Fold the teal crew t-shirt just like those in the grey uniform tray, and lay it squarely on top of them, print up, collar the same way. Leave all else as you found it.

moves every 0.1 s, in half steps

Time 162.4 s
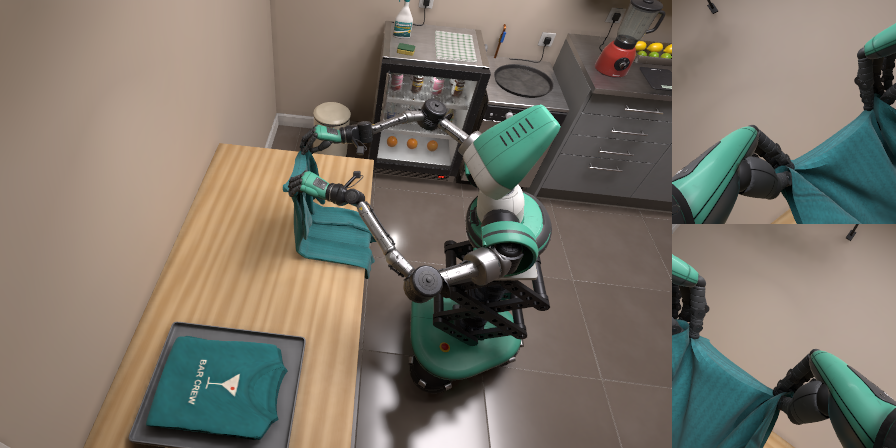C548 R484757565430570487430429494000t512540624i522551626m503553626r488547622l472549609e605753623 L478757520436571531567570476000t514461625i521447626m503446626r488452622l472450610e577770436

R470468505502500492500 L471468502497498493500
R474472504502500492500 L475472502497500493500
R479472503501500494500 L477474503497500495500
R481476504501500494500 L479476501497500495500
R483480504501502494500 L481478502497500493500
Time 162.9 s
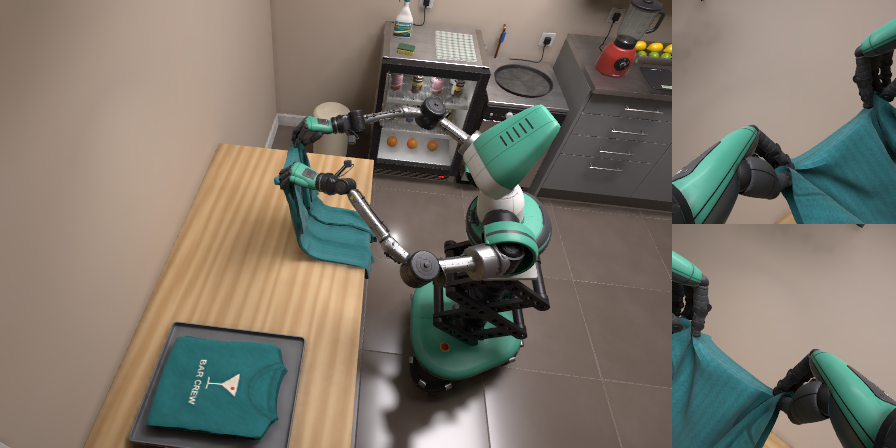C548 R478751566435575487425434493000t512540624i522551626m503553626r488547622l472549609e601746615 L472750521441575529571566474000t514461625i521447626m503446626r488452622l472450610e574763444

R483480502501502494500 L483480502
R485482503499500494500 L487482501499500496500
R487484501 L488482499497500495500
R489484502501500496500 L489484502
R491486502501500496500 L491486502499500498500
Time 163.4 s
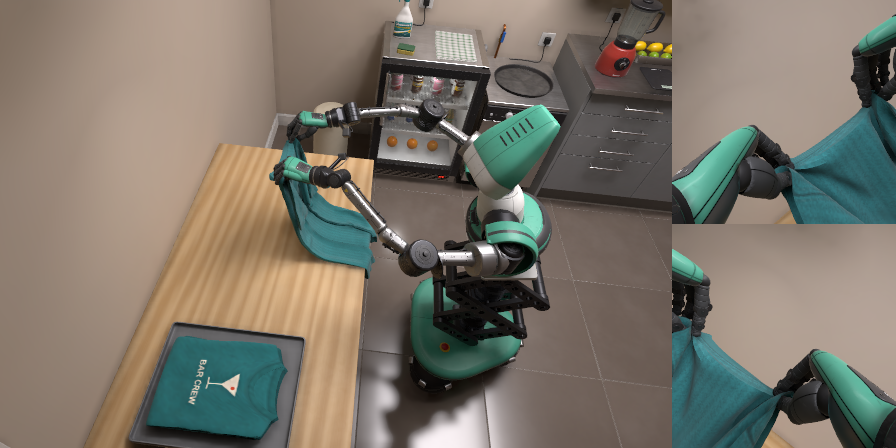C548 R474746567439578487422438493000t512540624i522551626m503553626r488547622l472549609e598744609 L468747522444578528574562473000t514461625i521447626m503446626r488452622l472450610e573758451

R496492501500500498500
hold
hold
hold
hold
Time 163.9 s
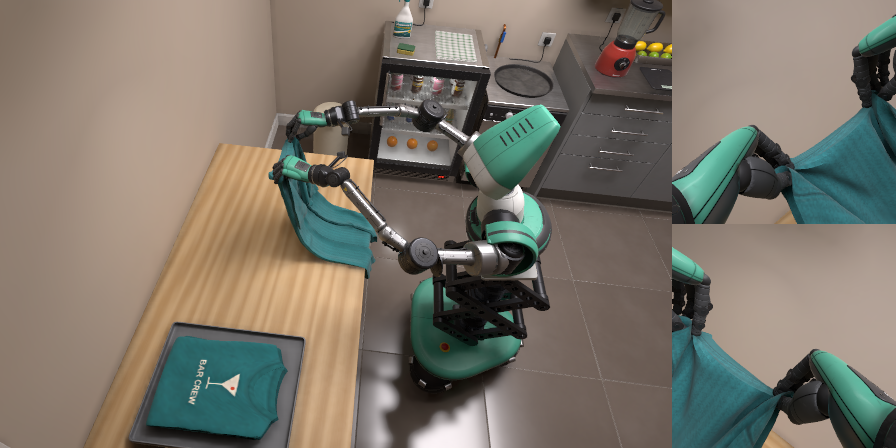C548 R474746567439579487422438493000t512540624i522551626m503553626r488547622l472549609e598744608 L468746521444578528574562473000t514461625i521447626m503446626r488452622l472450610e573757452

hold
R502496500 L500498498
hold
hold
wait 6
R500494500 L498492500
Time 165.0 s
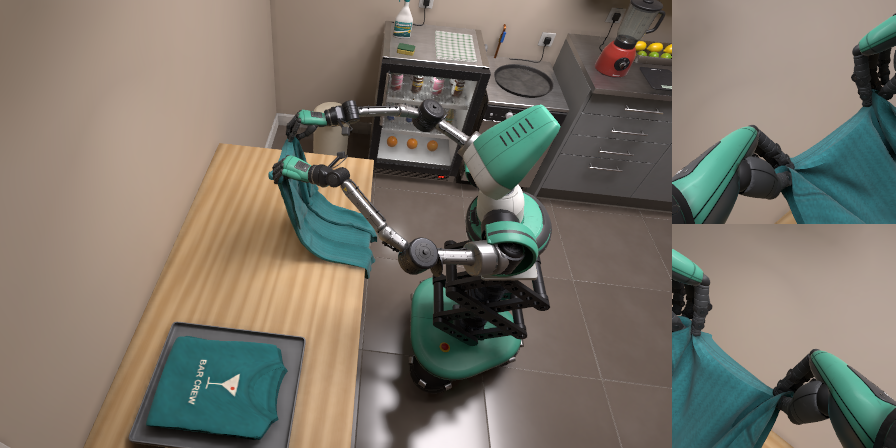C548 R474746567439579488422438493000t512540624i522551626m503553626r488547622l472549609e598744608 L468746521444578527574562473000t514461625i521447626m503446626r488452622l472450610e573757452

R498488501 L496488501
R496484501500500502500 L494484501501500502500
R493484503 L494484501
R491482502499500504500 L494480501501500502500
R491482502 L492480500
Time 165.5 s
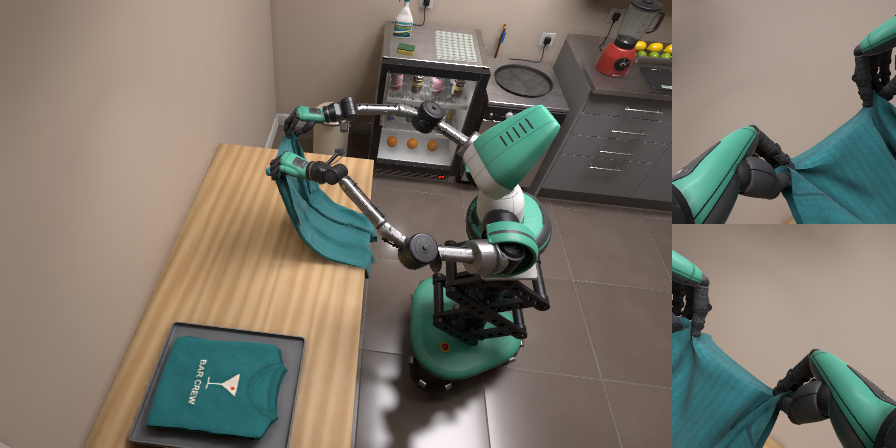C548 R472741567438577487423437493000t512540624i522551626m503554626r488547622l472549609e597743605 L466742522443577528573563474000t514461625i521447626m503446626r488452622l472450610e573755455

R494484501501500502500 L494482501501498504500
R496486501501502502500 L496486501
Re501490494
hold
hold
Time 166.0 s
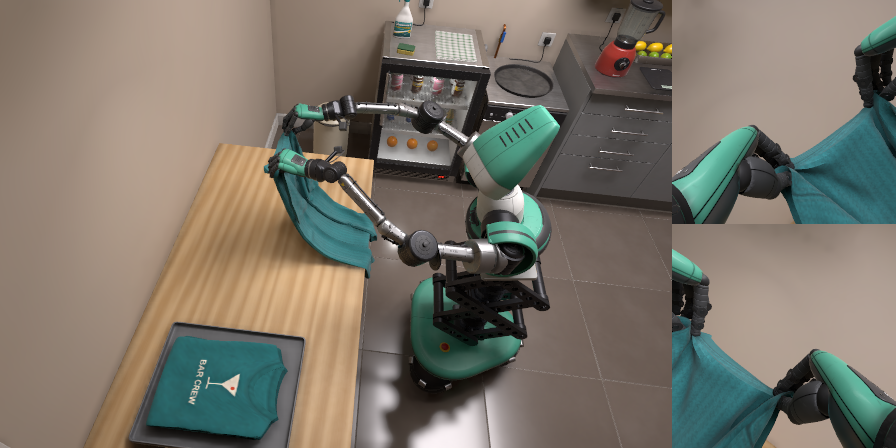C548 R471739567437577488424436493000t512540624i522551626m503554626r488547622l472549609e596742603 L465740522442576528572564474000t514461625i521447626m503446626r488452622l472450610e573754457

hold
hold
hold
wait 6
R500494500 L500494500
R500490502 L498490500
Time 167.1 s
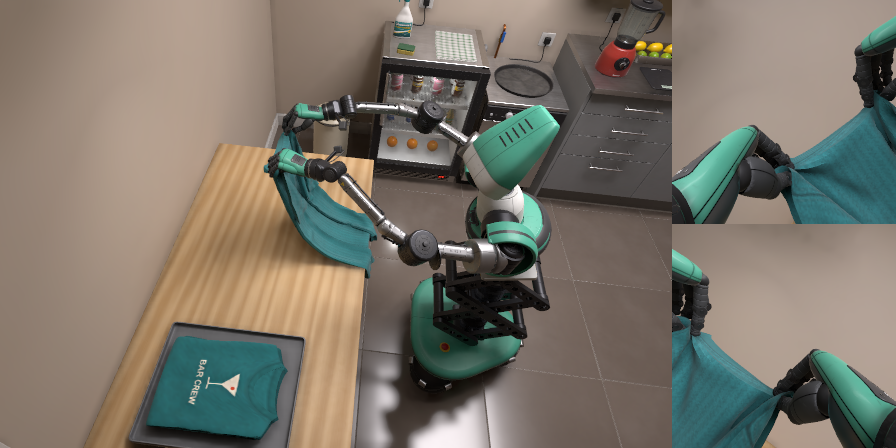C548 R470739567437577488424436493000t512540624i522551626m503554626r488547622l472549609e596742603 L464739522442576528572564474000t514461625i521447626m503446626r488452622l472450610e573754457

R500488500500500502500 L498486500
R498486501 L498484500500500502500
R498484501500500502500 L500484500
R498484501 L498486500501500502500
R498486500 L498488500e503490503
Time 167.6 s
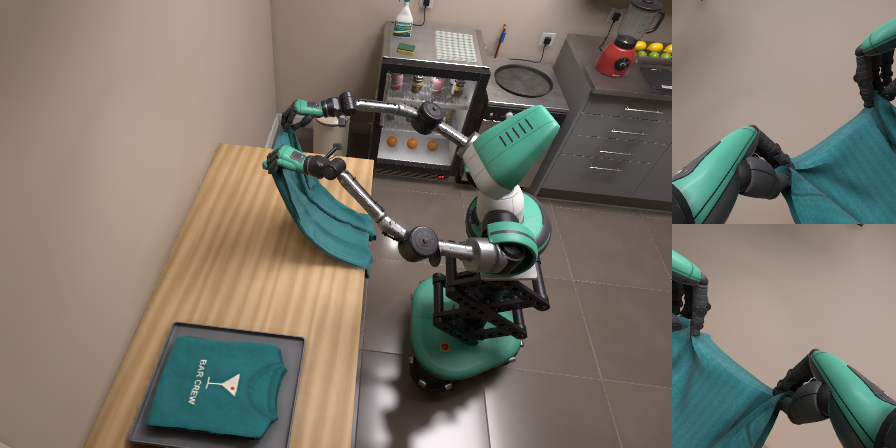C548 R470735567436576487424435493000t512540624i522551626m503554626r488547622l472549609e595741601 L464736522441576529571565475000t514461625i521447626m503446626r488452622l472450610e573752459

R500490500 L498488500
R501492502500500502500
hold
hold
R500498500
